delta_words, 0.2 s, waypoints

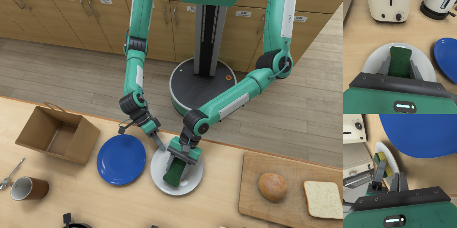R -106 748 202, 47 60 -65, -36 80 49, 4. L -51 739 105, -39 63 -68, -87 0 49, 50. Camera 771, -8 91 42, 100 9 0

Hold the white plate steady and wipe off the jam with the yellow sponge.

R away 1 tipaway 0 close 4 L left 17 down 1 away 13 tipaway 0 close 2
